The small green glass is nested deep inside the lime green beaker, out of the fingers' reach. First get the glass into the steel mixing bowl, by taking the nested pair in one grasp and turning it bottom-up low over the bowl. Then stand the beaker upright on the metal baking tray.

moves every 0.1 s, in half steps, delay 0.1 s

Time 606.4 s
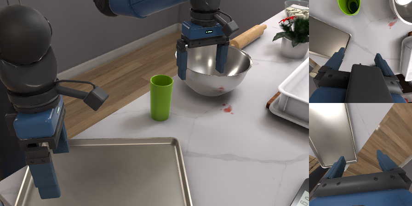C534 R462599341507600494510493401094e401569392 L532597423505600495595496532094e471567474

hold
L496500503498504498500
L493498507497512494500
L486498514494522489500
L477500520491534481500
R498498502 L470502529490548475500
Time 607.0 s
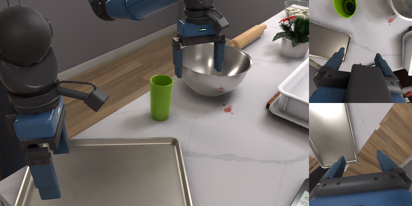C534 R463599340507600494510493401094e401569392 L530597425511599491597491520094e469571476

L461502536493558469500
L455506541497564464500
L453508541498566462500
L454508543502564459500
L454512543506562459500
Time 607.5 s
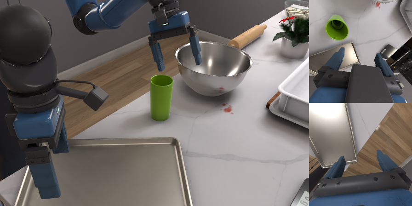C534 R462599341507600494510493401094e401569392 L518598436532591473585460466094e451589491

L454516543512562458500
L454518543516560455500
L454520543518558455500
L454524543520556455500
L456530543524554454500
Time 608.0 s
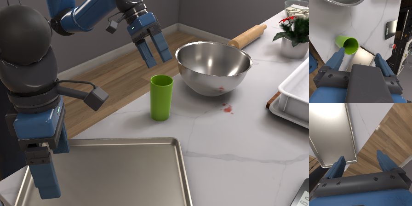C534 R462599341507600494510493401094e401569392 L506603448549578460530442424094e426599511

L457534541527552452500
L463540536529550451500
L468548531531548451500
L477556524531546451500
L488564516530542453500
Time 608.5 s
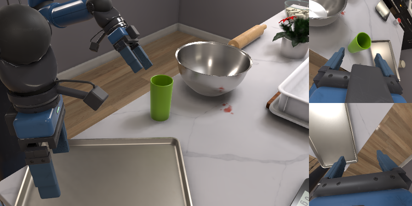C534 R462599341507600494510493401094e401569392 L495614458561564453466467412094e401597532

L499562506526532460500
L508556497519524467500
L511542492513516478500
L511528492508508487500
L507514493503504493500
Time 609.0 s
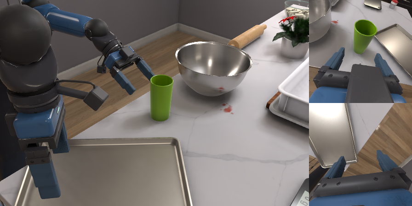C534 R462599341507600494510493401094e401569392 L496629458567553448440498420094e393594537

hold
hold
hold
hold
L506504497
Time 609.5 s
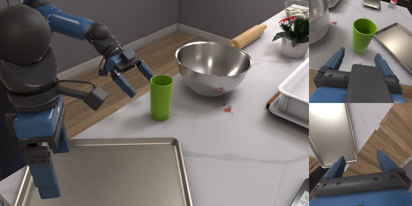C534 R462599341507600494510493401094e401569392 L496630457567553448439500421094e394594537

L513510492502500500500
L526518482
L534524473
L538526470
L536524472
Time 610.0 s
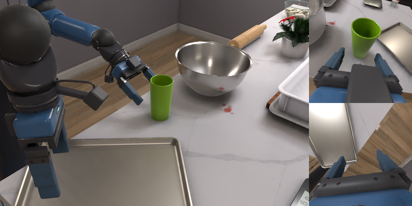C534 R462599341508600494510493401094e401569392 L503635453567553448439500421094e399596533

L531518477
L524512482500500502460
L516508487500500502460
L509504493500500500460
L504502497500500500460
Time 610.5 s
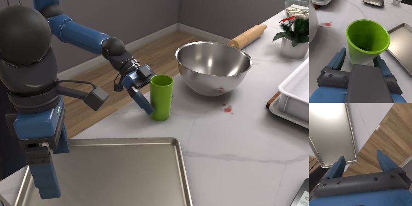C534 R462599341507600494510493401094e401569392 L510639447567554449439500421079e407598526

L500500500500500500460
L500500500500500500490
L500500500500500500490
L500498500500500500490
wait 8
L500488500
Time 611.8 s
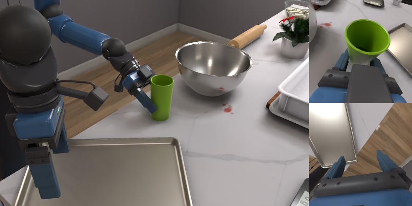C534 R462599341507600494510493401094e401569392 L510639447567554449439500421063e408599526

L500472500498500498500
L500448502
L505426505498498500500
L516410514495490505500
L532402524491484507500
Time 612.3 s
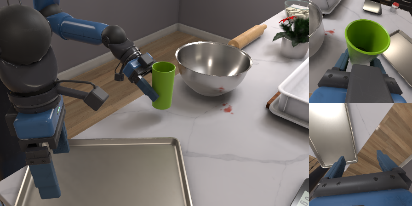C534 R462599341507600494510493401094e401569392 L511626448568553449440499420063e407598526

L548410535485476510500
L561422544480468513500
L566434547476464514500
L564442547472462514500
L563454545470462515500
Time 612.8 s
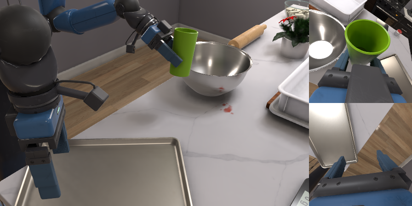C534 R462599341507600494510493401094e401569392 L526604459574553458465477409063e415599520

L563466543468462515500
L560484540468464515500
L558500534470466513500
L548514525475472510500
L537520519479480507500
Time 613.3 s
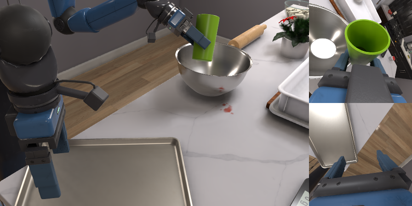C534 R462599341507600494510493401094e401569392 L543599470579553469501448415063e427599515

L524516513485486506500
L513512508492492503500
L507506503496496501500
hold
hold
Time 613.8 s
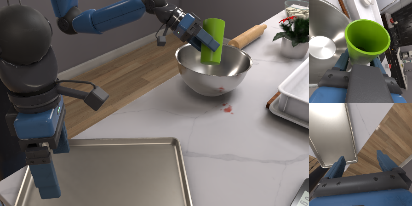C534 R462599341507600494510493401094e401569392 L548603472580553471511440421063e430598514

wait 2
L500500500496496503500
L502500502489492506500
L504502501479486509500
L507504503471480512500
L511506504464472517500
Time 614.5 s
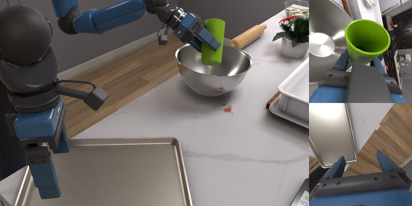C534 R462599341507600494510493401094e401569392 L549603472579554472519434428063e431598514

L515508506459468520500
L517508508456466519500
L517508508456464519500
L520510509456464519500
L520512513456464517500
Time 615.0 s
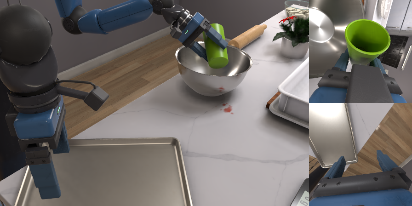C534 R462599341507600494510493401094e401569392 L553606474578557474549419468063e435597513

L522512515456462517500
L522514515456462517500
L520516515458462514500
L521516517457462512500
L519518517455462513500
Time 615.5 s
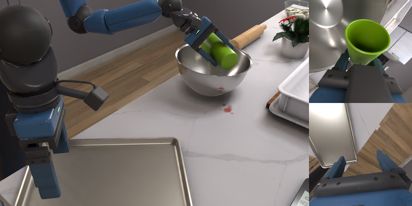C534 R462599341507600494510493401094e401569392 L559610477577559478563426522063e440596512

L515520518455462513500
L513518520457464510500
L511516519460466506500
L508514515462468506500
L506512515464472503500
